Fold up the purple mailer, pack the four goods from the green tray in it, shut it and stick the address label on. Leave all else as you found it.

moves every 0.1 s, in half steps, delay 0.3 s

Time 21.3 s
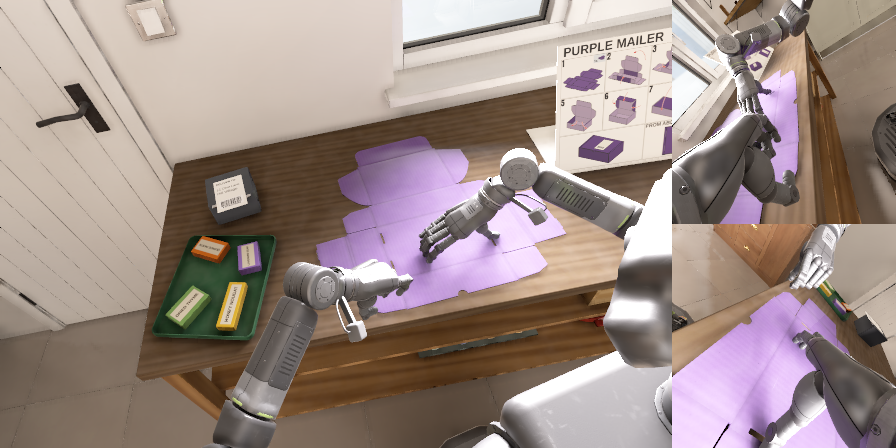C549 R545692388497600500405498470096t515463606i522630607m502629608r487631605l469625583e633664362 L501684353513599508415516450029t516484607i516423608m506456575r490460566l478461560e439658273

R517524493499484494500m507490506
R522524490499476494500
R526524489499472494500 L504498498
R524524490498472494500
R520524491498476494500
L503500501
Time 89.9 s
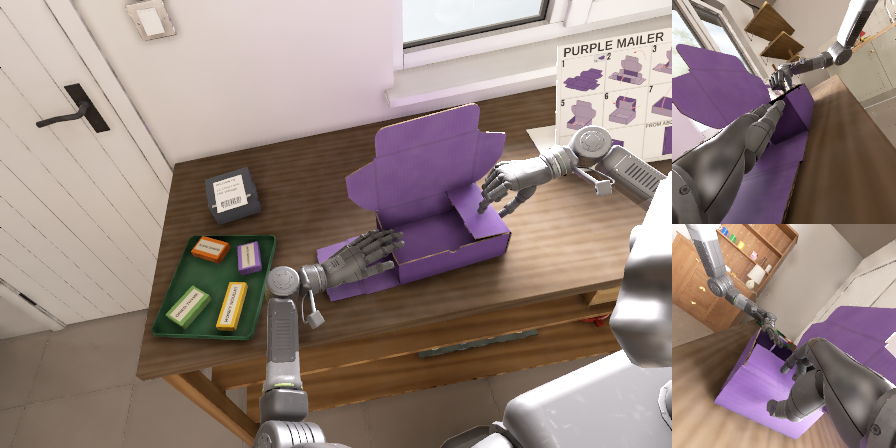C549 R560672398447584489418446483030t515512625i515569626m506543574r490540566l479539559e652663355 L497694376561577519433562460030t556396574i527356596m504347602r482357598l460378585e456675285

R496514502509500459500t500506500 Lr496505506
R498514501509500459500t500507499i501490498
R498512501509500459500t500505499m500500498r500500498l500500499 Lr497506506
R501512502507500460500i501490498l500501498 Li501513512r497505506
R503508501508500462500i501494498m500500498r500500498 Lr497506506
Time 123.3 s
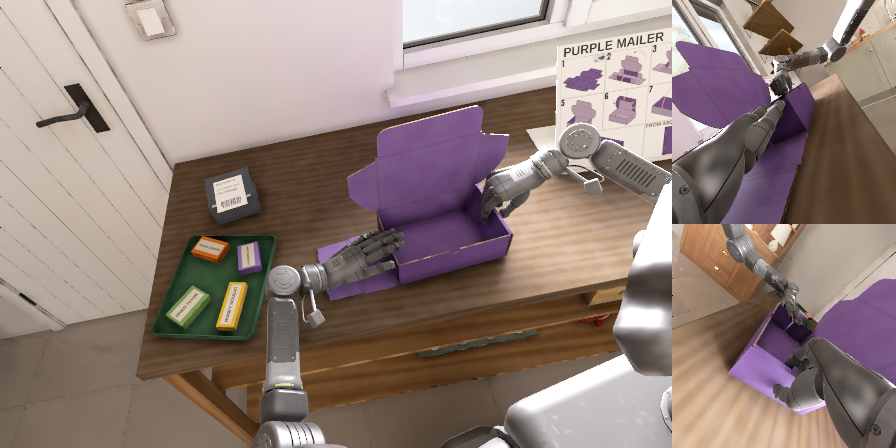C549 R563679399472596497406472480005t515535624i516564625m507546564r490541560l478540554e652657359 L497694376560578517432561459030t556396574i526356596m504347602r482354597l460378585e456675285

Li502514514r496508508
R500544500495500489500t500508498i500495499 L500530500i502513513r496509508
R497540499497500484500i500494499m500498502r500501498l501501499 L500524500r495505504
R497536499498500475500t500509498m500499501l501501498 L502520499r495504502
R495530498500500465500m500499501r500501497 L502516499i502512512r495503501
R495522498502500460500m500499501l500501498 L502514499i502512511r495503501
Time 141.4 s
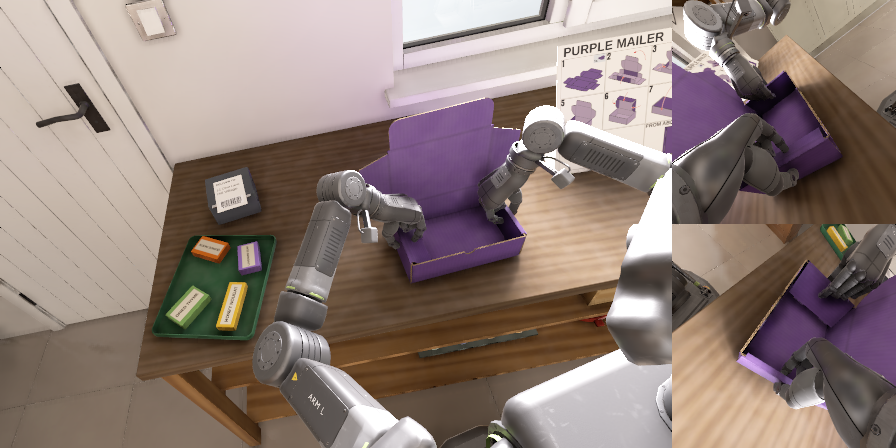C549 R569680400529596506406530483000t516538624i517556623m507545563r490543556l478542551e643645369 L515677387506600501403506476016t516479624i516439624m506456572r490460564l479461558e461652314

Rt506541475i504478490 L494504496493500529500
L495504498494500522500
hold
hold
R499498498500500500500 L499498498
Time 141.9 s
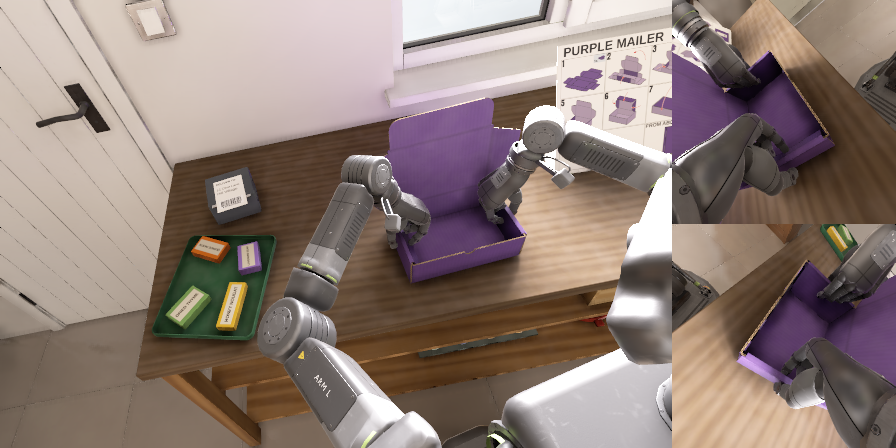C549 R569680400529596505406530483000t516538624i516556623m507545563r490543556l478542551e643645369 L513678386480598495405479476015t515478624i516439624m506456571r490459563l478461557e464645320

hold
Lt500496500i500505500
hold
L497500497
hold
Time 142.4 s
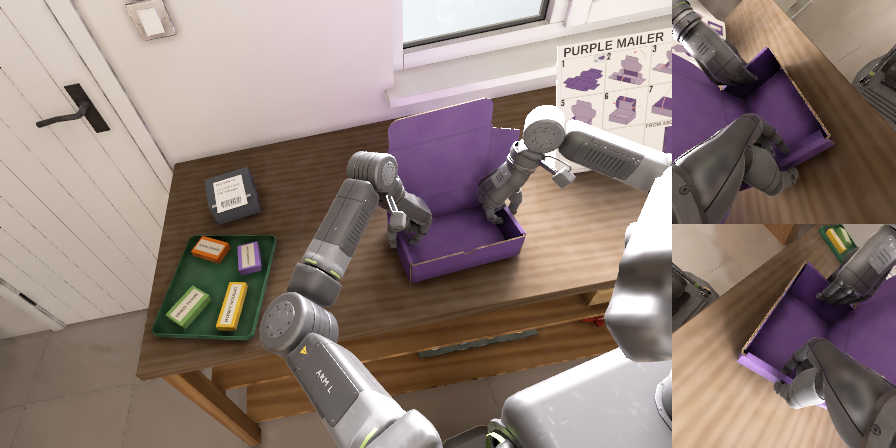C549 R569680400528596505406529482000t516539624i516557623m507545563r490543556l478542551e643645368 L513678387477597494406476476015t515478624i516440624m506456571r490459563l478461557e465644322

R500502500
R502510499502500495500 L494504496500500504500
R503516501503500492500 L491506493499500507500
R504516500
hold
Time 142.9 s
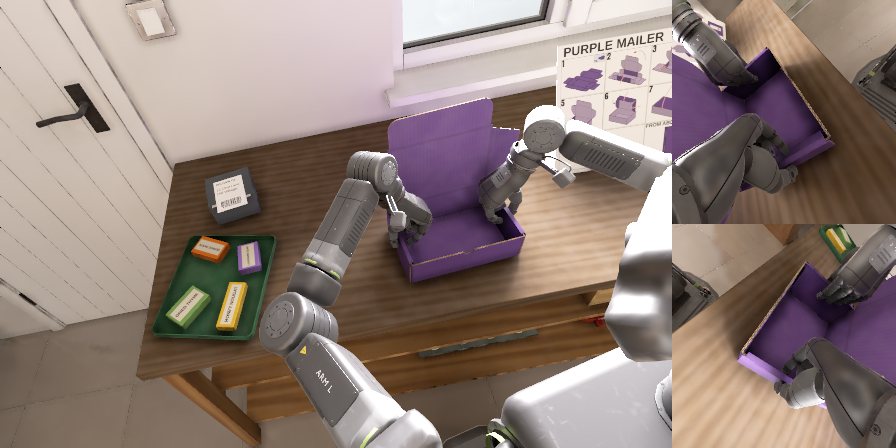C549 R569680400528596505406529482000t516539624i516557623m507545563r490543556l478542551e643645368 L513678387477597494406476476011t515475624i516441625m506456571r490459563l478461557e465644322

hold
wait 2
R499498498500500500500t504535481i506470484 L499498498500500500500
hold
hold
Lt500496500i501506499
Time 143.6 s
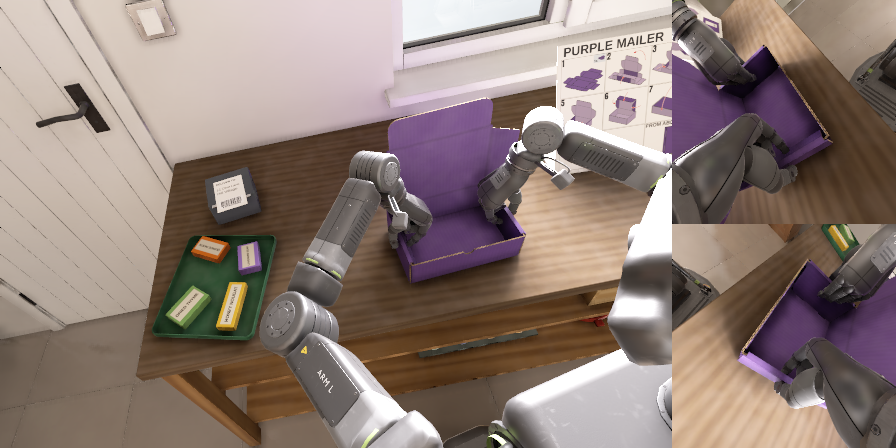C549 R569680400530595506406530483000t516539623i516558623m507545563r490543556l478542551e642645369 L513678386474596494406474477011t516474624i516440625m506456571r490459563l478461557e465644322

hold
L497500497i501507499
R504508498500500496500 L494502496t500496499i501507498
R506514499t505536480i506471485 L493504494498500501500t500495498i501508497m500500499
R506516499499502494500 Lt500494499i501509497r500500499
L492504497t501495499
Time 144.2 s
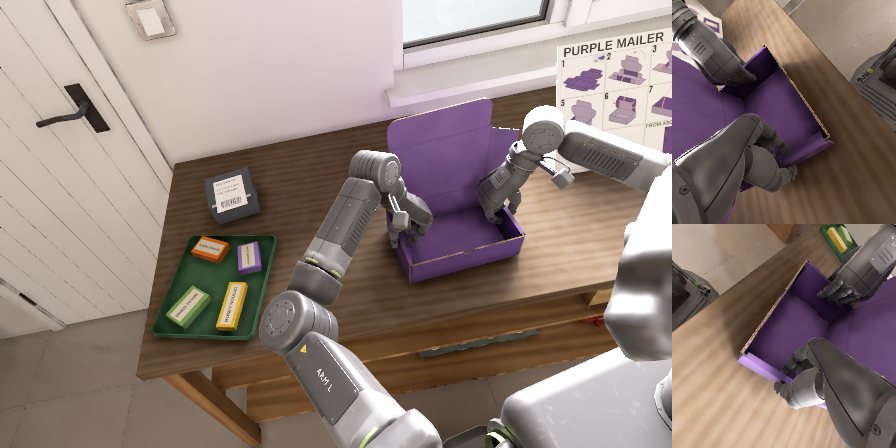C549 R569680400529596506406529482000t516539624i516557623m507545563r490543556l478542551e643645369 L513678386474596494406474477009t516473624i516442625m506456571r490459563l478461557e465644322

Lt501496499l501500499
R507514501500500496500 L495504498499500503500i502510497
Lm500500499
hold
L494504496498500501500
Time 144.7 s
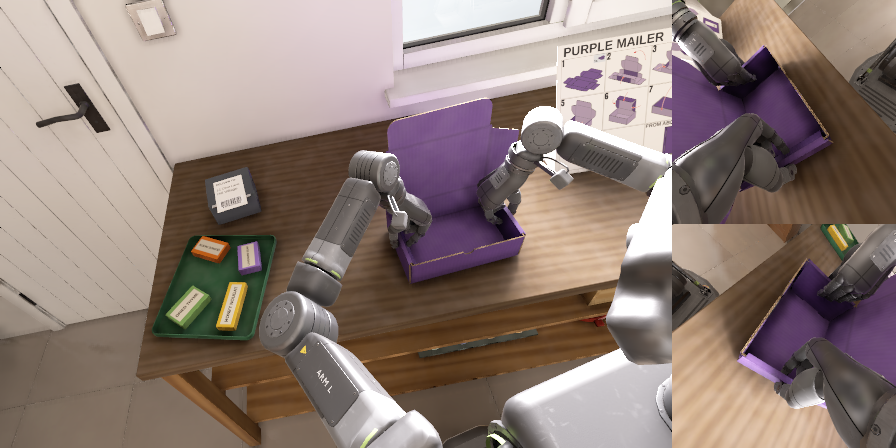C549 R569680400530595506406530483000t515539624i516557623m507545563r490543556l478542551e642645369 L513678386474596494406474477008t515472624i516441625m506456570r490459562l479461556e465644322

L500498500500500500500
hold
Lt500495499i501510497
Lt500493498i501510496
L500498500t500492498i501511496
Lt501490498i502512496r500500499l500499499
Lt501489497i502513495m500500499
L499498498t501486497i503515495
Lt501485496i503517494
L500498500t501484496i503518493m500500499r500499499
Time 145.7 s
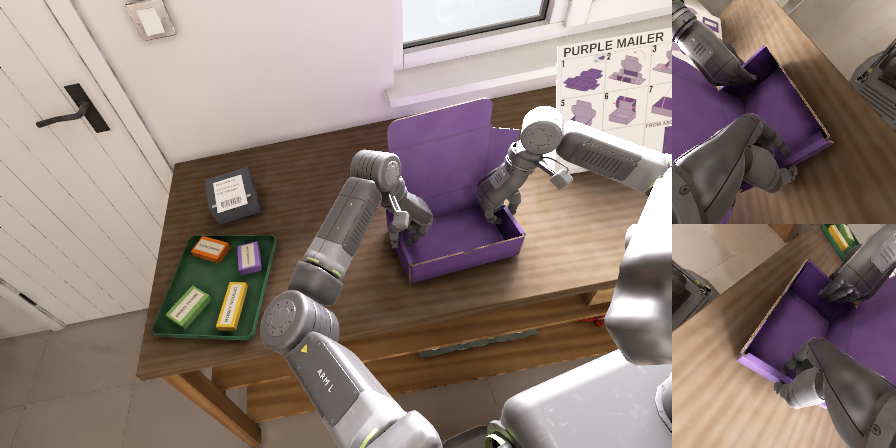C549 R569680400530595506406530483000t516539624i516557623m507545563r490543556l478542551e642645369 L513678386474596494407473477008t516473624i516443625m506456569r490459562l479460556e465643322

hold
Lt501482495i503520492l500500499
Lt502480494i504520491m500500499r500500499
L499500498i502522490
L495504493497500503500t499478493i498522489m500500499r500500499
L491506495498500505500t502477492m500500499l501500499
L491506495497500508500t502476492i502524489
L492506497497500508500t503475491i503525488r500499499
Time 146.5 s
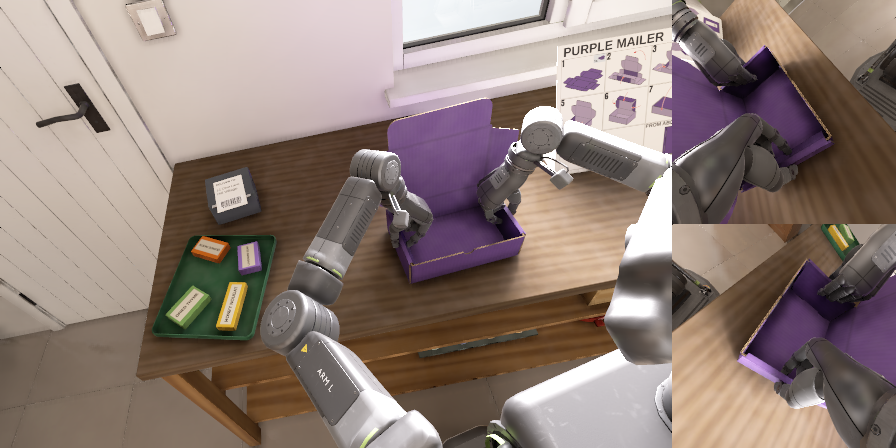C549 R569680400530595506406530483000t516539624i516557623m507545563r490543556l478542551e642645369 L513678386474596494406473477008t516473624i518445625m506456567r490459560l478460554e466643322

L492506497497500508500t504474491i504526487m500500499l500499499
L493506499497500508500t505473490i505527486
L493506499497500508500
L493506499499500507500t505471489i506529485m500500499r500500499
Lt505470488i506529484
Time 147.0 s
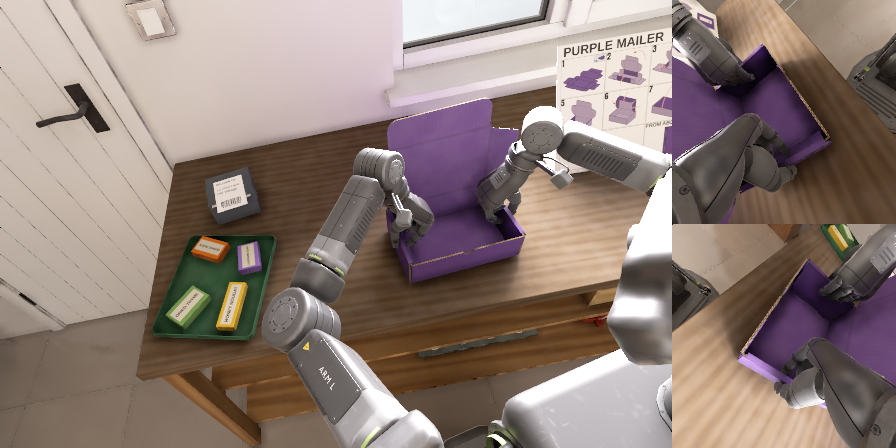C549 R569680400530595506406530483000t516539623i516557623m507545563r490543556l478542551e642645369 L513678386471595493407470477007t515472624i516444625m506456566r490458559l479460553e466643323

Lt505469487i506530483m500499499l500500499
L490506498498498505500t506468487i507531483r500500499
Lt506467486i507532482m500500499
Lt506466485i507533481m500500499
hold
L491506499499498507500t506464484i507534480m500500499r499499499
L493506499498498510500
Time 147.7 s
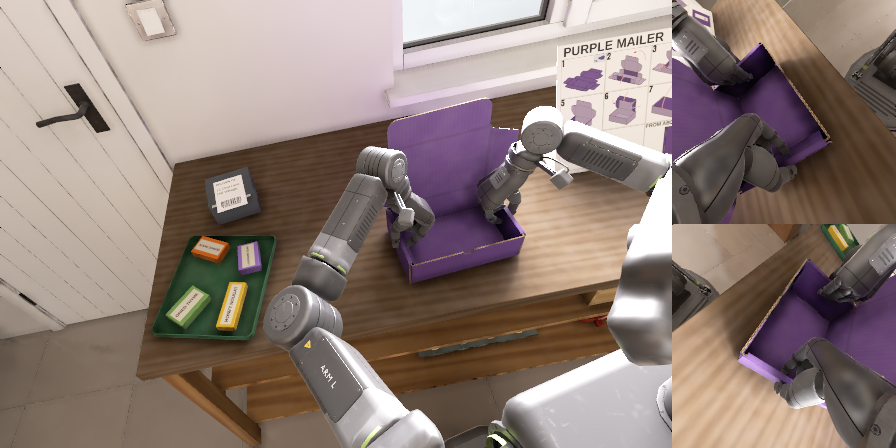C549 R569680400530595506406530483000t516539624i516557623m507545563r490543556l478542551e642645369 L513678386469595492408468478008t515473624i516444625m507455564r490458557l478459552e467642324

L493506499497498512500
L492506497497498512500
L492506497497500512500
L492506497497500512500
L490506498497498514500
L490506498t506465485i507533481r500500499l500499499
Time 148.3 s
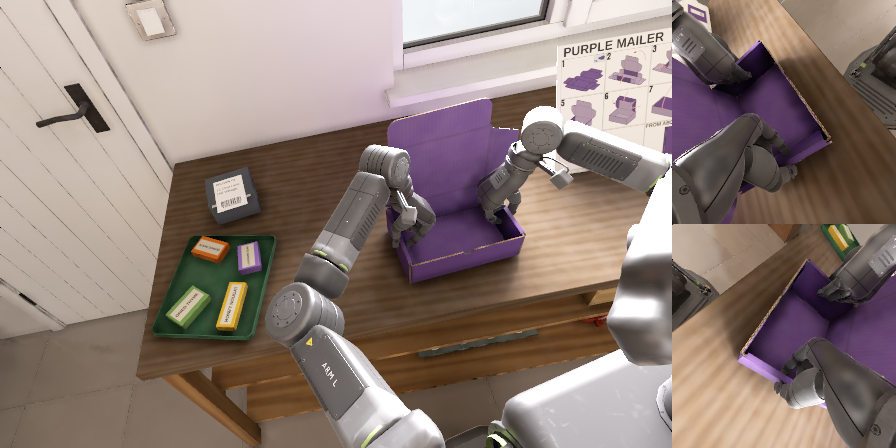C549 R569680400530595506406530483000t516539624i516557623m507545563r490543556l478542551e642645369 L513678386466594492409465478008t515473624i517444625m507455563r489457557l478459552e468642324

hold
hold
hold
Rt506537480i506472486 L490506498497498512500
L490506498496498515500
L490506498496498517500
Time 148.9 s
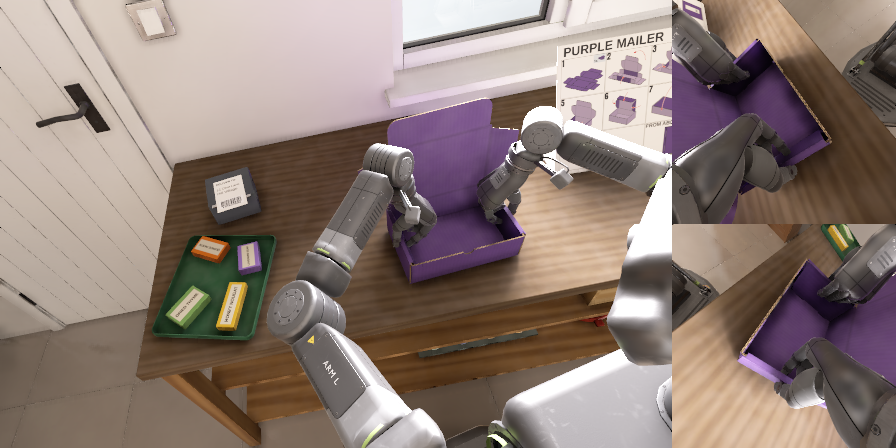C549 R569680400530595506406530483000t516539624i516557623m507545563r490543556l478542551e642645369 L514678386464593492410463478009t515473624i516444625m507455563r490457556l478458551e468641325

L490506498496498517500
L488506498496498517500
L488508498
L488508498496498517500t506463484
hold
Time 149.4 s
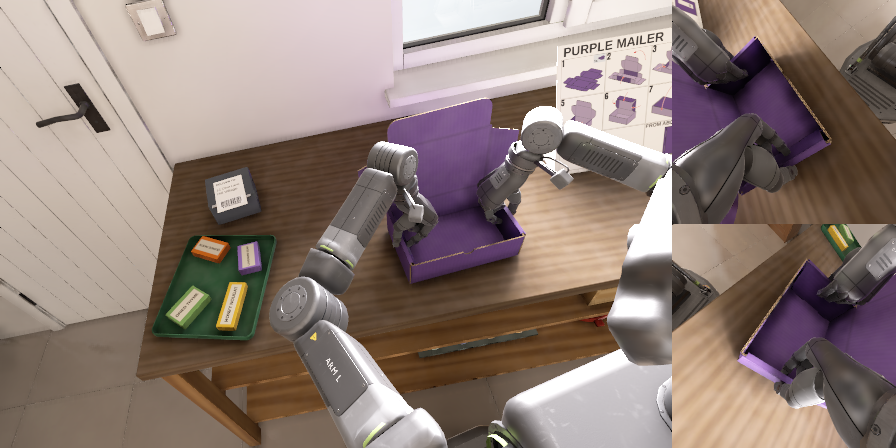C549 R569680400530595506406530483000t516539624i516557623m507545563r490543556l478542551e642645369 L514678386461592491411460479009t516474624i516444625m507455563r490457556l478458551e469640326

hold
Lt506462483i507534480
L488506497499496509500
L488504497501498502500
L488502497501498493500
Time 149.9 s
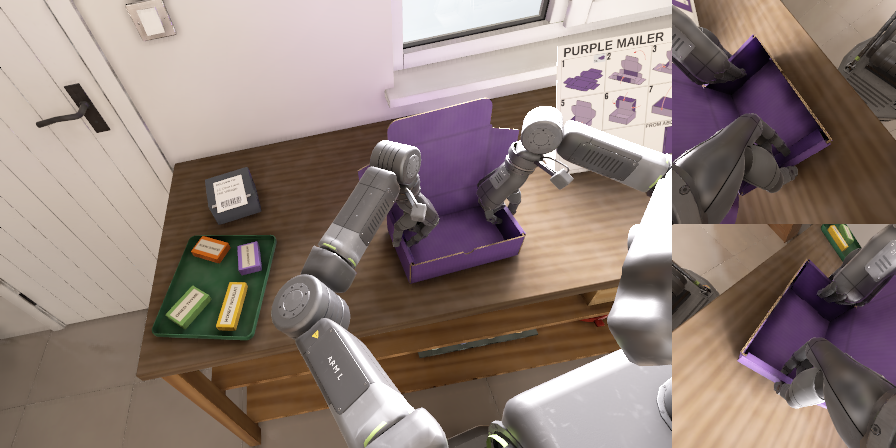C549 R569680400530595506406530483000t516539624i516557623m507545563r490543556l478542551e642645369 L514678386459591490412458480010t516474624i516444625m507455563r490457556l478458551e470640327

Rt505536480i506471484 L489500496503498481500
L492498497506498473500
L499494498508500468500t505467485i507531482
R506514499 L499494498509500470500
L502494499506500473500
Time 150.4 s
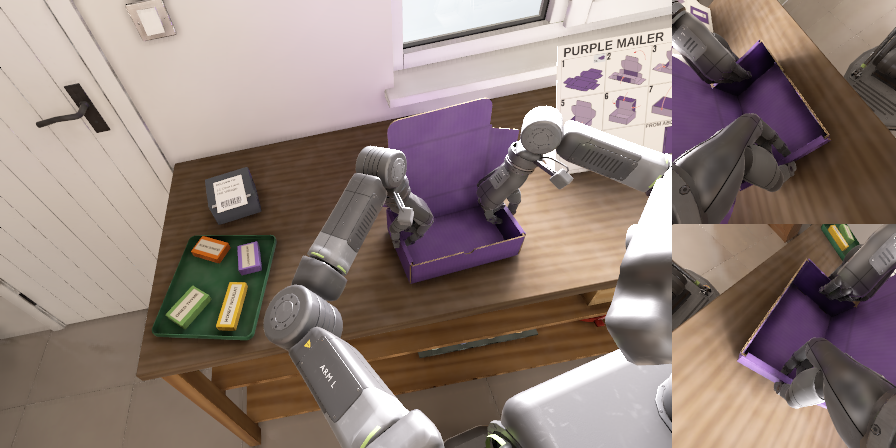C549 R569680400530595506406530483000t516539624i516557623m507545563r490543556l478542551e642645369 L512678386470595492408470477000t517468622i517449623m507455563r490457556l478458551e467642324

L502496499505500482500
L504498500502500490500i507531480
L504498500
hold
hold
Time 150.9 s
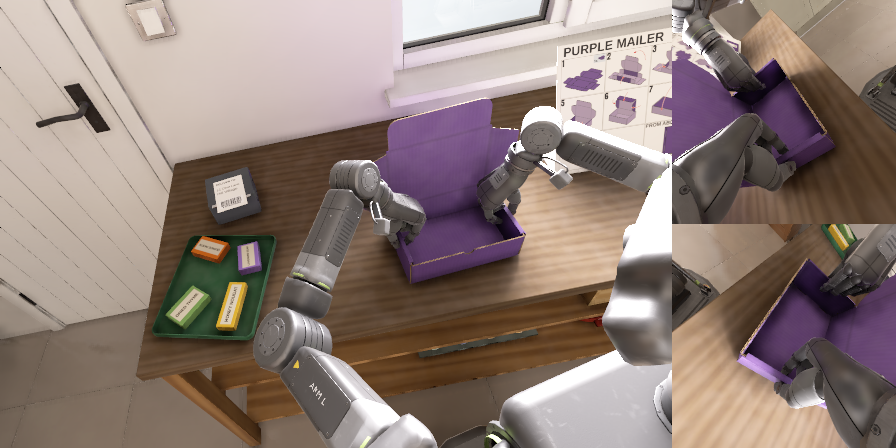C549 R569680400530595506406531483000t516539624i516557623m507545563r490543556l478542551e642645369 L512677386491600498403491476000t517467623i517450624m507455563r490457556l478458551e462648318

hold
L502498499503500492500
L500500500505500482500t504474490i506526485m500499499
L497502497507500471500t503478492i504522488
L494504496508500464500t503482494i504519490
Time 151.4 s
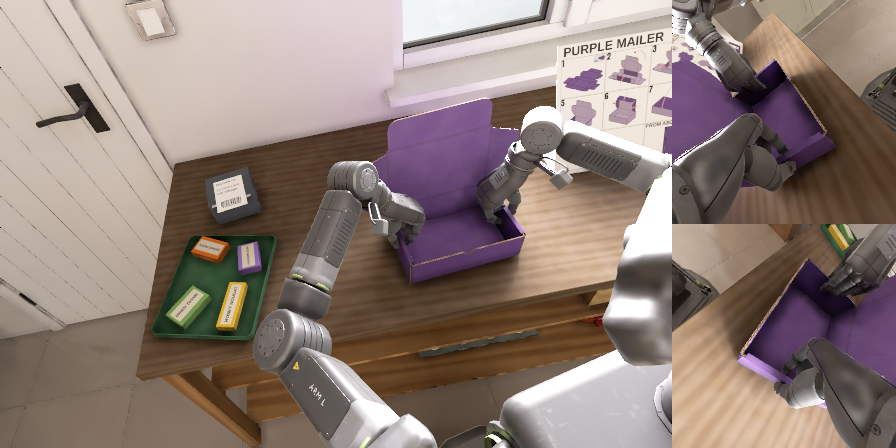C549 R569680400530595506406531483000t516539624i516557623m507545563r490543556l478542551e642645369 L512677386492600498403492476000t517467623i517450624m507455563r490457556l478458551e462648318

L492508497509500459500t503485495i503517492
L490510498510500458500t503487496i503516492
L492510497508500464500t503489497i503515493
L494512496506500473500t502491498i502515493
L497522497503500486500t502492499i503515494
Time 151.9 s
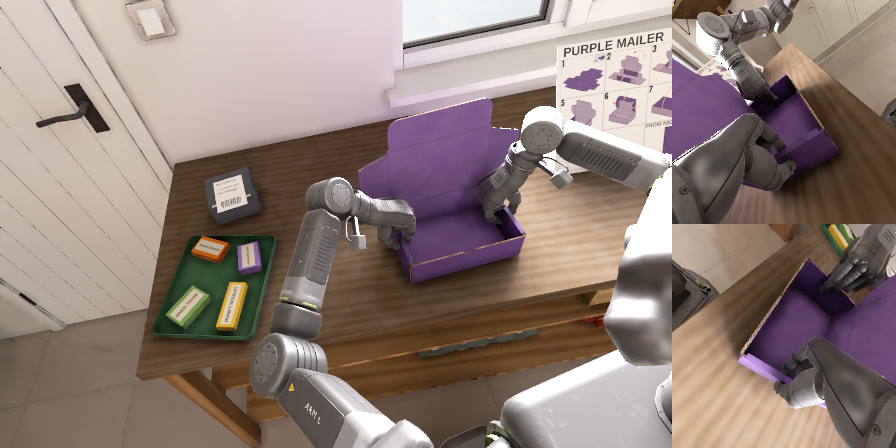C549 R569680400530595506406531483000t516539624i516557623m507545563r490543556l478542551e642645369 L512677386519598505405520477000t517466622i517448625m507454562r490457556l478458551e459655311

L499534498t502493499i503515494e500514489
L500540500
L500538500t501493498
L499538498t499491497i500514494
L499540498m500501501
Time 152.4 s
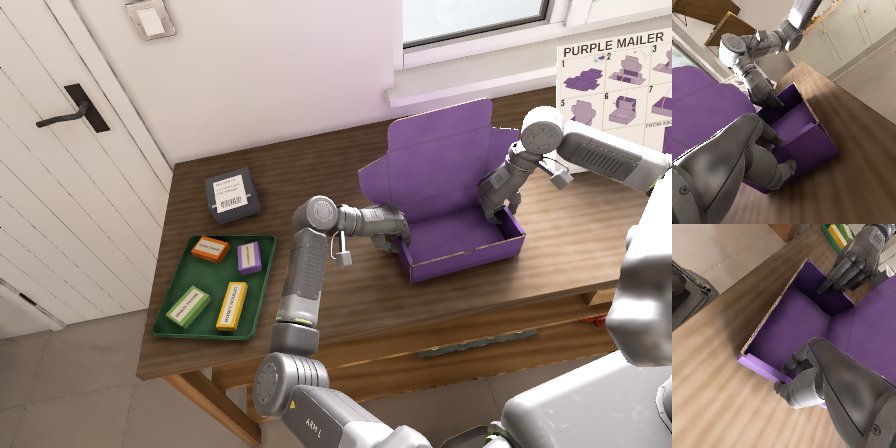C549 R569680400530595506406531483000t516539624i516557623m507545563r490543556l478542551e642645369 L511680386535593509409536478001t518467623i519447625m507454562r490457556l478458551e459661306

L499540498
Lt499492498
L499540498
Ri506472486
hold
hold
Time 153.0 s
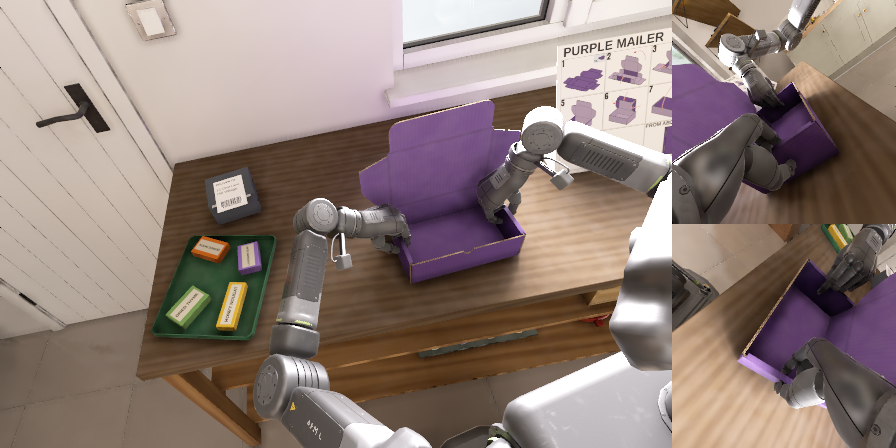C549 R569680400530595506406530483000t515539624i516557623m507545563r490543556l478542551e642645369 L511680386535593511409536478002t517467623i516447625m507453561r490457556l478458551e459662306

Rt503520492i503485494 L499536498t499496499i501507498m500501501
R507512501t500499500i500499500 L499530498t500499500i500500501m500500501
R507510501i500501500 L499524498t500501500i500499500
R507508501t500499500i500501500 L499518498496500500500t500502500i500499499
R505502502t500498500i500501500 L499512498t500502500i500501499
R504496500t500497500i500501500 L497504497t500502500i500497499
R503472501t500487500i499510501m500498504r500499502l500499503 L499484498t499510501i499486499m500501504r500502504l501502503
R504442500501502502500t500482500i499521501m500496507r500497504 L499458498t499516501i499482499m500503507r500501504l501503504
